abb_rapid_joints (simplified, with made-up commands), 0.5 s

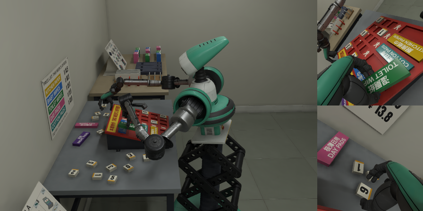R joints 85 16 -66 46 55 -59 20, 744 -116 71, 0 1 -100, 99 17 0, 47, tips 15 16 124, 24 78 126, 6 78 125, -10 40 66, -21 39 59. L joints 45 64 -23 124 94 -81 -36, 423 190 149, 15 6 -99, -17 99 3, 42, tips 15 -18 124, 24 -74 126, 6 -74 125, -10 -43 56, -22 -42 51. Torso joints 216. Base. Camera -277 1619 967, 31 -86 -41, -94 -33 -2
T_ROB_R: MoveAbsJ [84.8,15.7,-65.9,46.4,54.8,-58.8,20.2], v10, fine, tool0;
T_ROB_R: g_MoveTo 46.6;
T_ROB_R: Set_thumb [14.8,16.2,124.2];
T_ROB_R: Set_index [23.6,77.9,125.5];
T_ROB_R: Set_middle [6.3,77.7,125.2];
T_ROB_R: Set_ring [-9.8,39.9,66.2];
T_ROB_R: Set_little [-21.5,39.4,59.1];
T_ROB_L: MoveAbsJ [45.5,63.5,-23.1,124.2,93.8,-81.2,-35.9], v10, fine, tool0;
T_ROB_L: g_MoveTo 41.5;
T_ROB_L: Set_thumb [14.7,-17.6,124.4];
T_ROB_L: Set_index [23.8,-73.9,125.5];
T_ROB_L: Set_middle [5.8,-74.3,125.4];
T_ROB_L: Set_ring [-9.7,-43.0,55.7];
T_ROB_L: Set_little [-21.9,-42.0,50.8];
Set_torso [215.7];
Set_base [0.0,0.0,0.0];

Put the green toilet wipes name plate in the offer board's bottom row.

T_ROB_R: MoveAbsJ [83.6,15.8,-66.1,46.5,54.0,-57.5,20.5], v30, fine, tool0;
T_ROB_R: g_MoveTo 46.9;
T_ROB_R: Set_thumb [14.8,16.1,124.2];
T_ROB_R: Set_index [23.6,77.3,125.5];
T_ROB_R: Set_middle [6.3,77.3,125.2];
T_ROB_R: Set_ring [-9.8,39.9,66.3];
T_ROB_R: Set_little [-21.2,39.3,58.5];
T_ROB_L: MoveAbsJ [53.4,48.2,-39.0,131.8,96.2,-98.7,-56.4], v300, fine, tool0;
T_ROB_L: g_MoveTo 26.2;
T_ROB_L: Set_thumb [15.7,-29.6,122.4];
T_ROB_L: Set_index [23.3,-67.7,124.5];
T_ROB_L: Set_middle [5.5,-69.1,124.2];
T_ROB_L: Set_ring [-9.8,-43.2,55.5];
T_ROB_L: Set_little [-21.6,-42.0,50.7];
Set_base [0.2,0.0,0.0];
